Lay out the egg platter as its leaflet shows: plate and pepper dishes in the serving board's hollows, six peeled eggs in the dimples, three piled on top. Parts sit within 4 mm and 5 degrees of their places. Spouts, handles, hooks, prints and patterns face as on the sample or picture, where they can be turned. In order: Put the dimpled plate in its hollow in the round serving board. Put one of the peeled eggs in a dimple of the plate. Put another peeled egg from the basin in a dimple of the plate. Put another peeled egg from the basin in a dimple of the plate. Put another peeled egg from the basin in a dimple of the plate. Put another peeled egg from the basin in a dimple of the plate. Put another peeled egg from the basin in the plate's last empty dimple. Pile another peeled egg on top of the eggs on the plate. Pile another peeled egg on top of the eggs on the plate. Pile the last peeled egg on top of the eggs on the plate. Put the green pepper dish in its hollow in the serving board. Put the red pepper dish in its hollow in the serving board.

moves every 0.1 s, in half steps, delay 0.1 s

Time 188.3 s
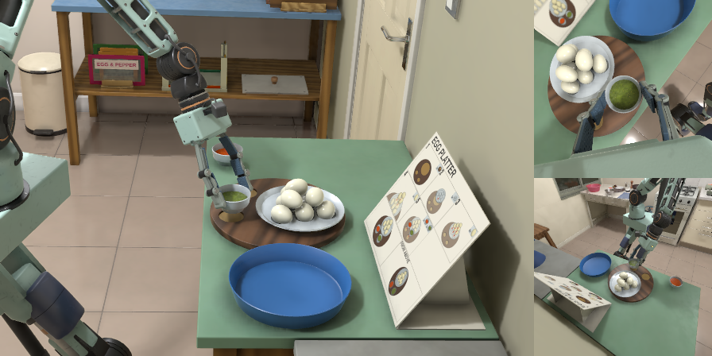C528 R492687578541587471441501419072e402565589

R500522502
R500524502
R498518502
R500510502
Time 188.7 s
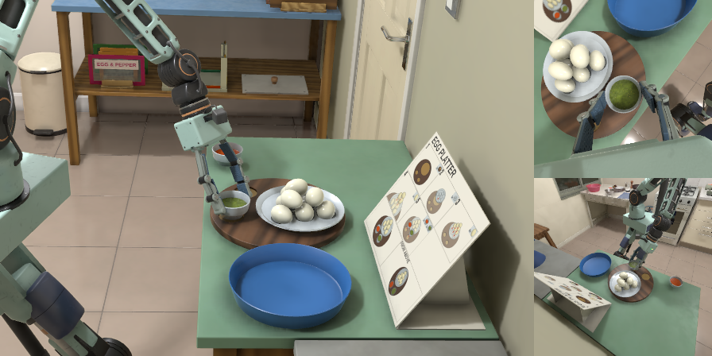C528 R492692578540587470441499419072e403568592

R500504500
hold
hold
R500502500500500500519
hold
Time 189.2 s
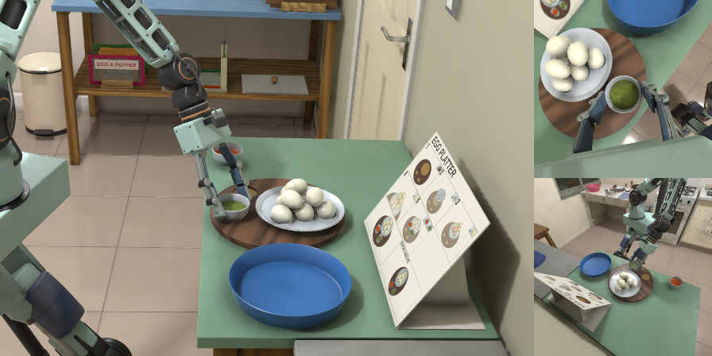C528 R492693578540587470441499419072e404568592

hold
hold
hold
hold
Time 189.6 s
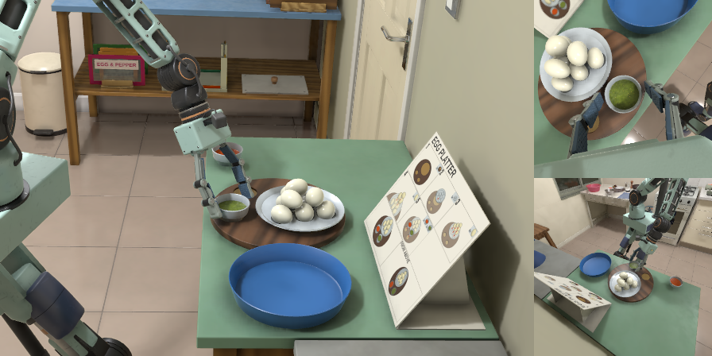C528 R492693578540587470441499419091e404569592

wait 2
R498494502
R494484504
R492470508
R489460514
